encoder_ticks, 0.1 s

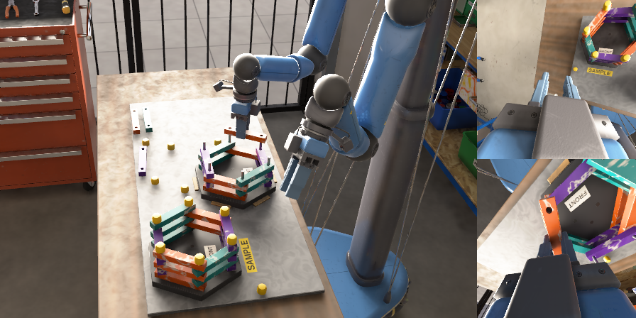R joints -35 11 102 0 -113 -116, 419 17 1015, 0 0 -100, 50 87 0, 21. L joints 41 15 132 0 -114 -45, 425 516 1219, 41 36 -84, 1 -92 -39, 32. Torso joints 836. Base. Camera 743 1385 2020, -18 -76 -62, -98 19 4
1654,2169,3209,2046,768,733,21,2516,2222,3546,2049,752,1533,32,836,0,0,2048

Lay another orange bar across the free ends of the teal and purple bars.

1654,2161,3183,2046,801,734,0,2516,2222,3546,2049,752,1533,32,836,0,0,2048
